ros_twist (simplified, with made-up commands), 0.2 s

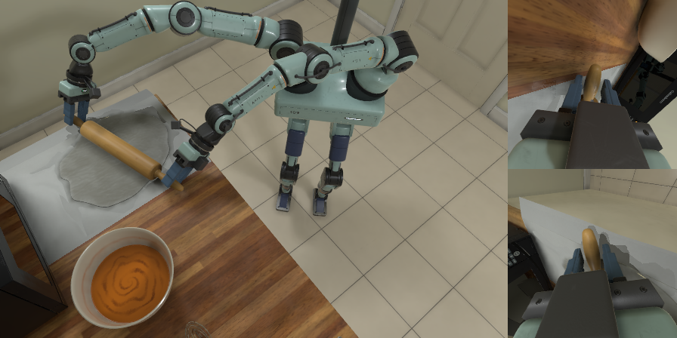R 288 -790 37, 47 -25 -84, -76 37 -54, 36. L 461 -441 36, 60 -55 -58, 53 -27 80, 35. Camera 939 -151 955, -51 -6 -86, -13 99 1

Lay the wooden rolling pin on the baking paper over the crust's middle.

right_twist: {linear: {x: -0.004, y: 0.002, z: 0.002}, angular: {x: 0.00, y: 0.00, z: 0.00}}
right_gripper: {position: 0.036}
left_twist: {linear: {x: 0.000, y: 0.003, z: 0.002}, angular: {x: 0.00, y: 0.00, z: 0.00}}
left_gripper: {position: 0.035}
